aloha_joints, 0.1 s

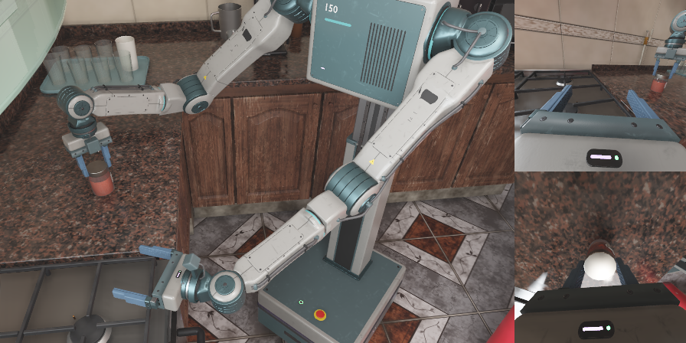R joints 31 33 76 30 -110 93, 608 -523 88, -1 0 -100, -98 19 1, 57. L joints 42 -16 37 86 -54 77, 775 -144 106, 41 -91 0, -91 -41 0, 104. Torso joints 875. Camera 1026 385 820, -60 -47 -64, -62 78 1
[0.725, -0.276, 0.641, 1.500, -0.937, 1.336, 0.95, 0.549, 0.581, 1.333, 0.520, -1.922, 1.624, 0.51, 0.875]

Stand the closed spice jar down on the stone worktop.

[0.725, -0.276, 0.642, 1.500, -0.937, 1.337, 0.95, 0.548, 0.579, 1.332, 0.517, -1.919, 1.624, 0.80, 0.875]
